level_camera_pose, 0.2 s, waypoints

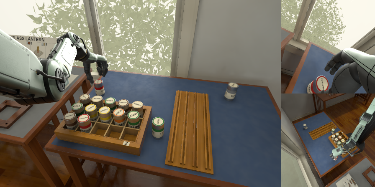R -242 503 799, 0 100 0, 52 0 85, 58, tips 19 18 149, 31 94 150, 8 95 150, -14 48 79. Base. Camera 622, -2 61 79, 100 3 0
R439626450500600500552500585058t500500500i500500500m500500500r500500500 B500500500

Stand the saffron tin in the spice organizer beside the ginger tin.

R439628450500600500552500585057t500501500i500499500m500499500
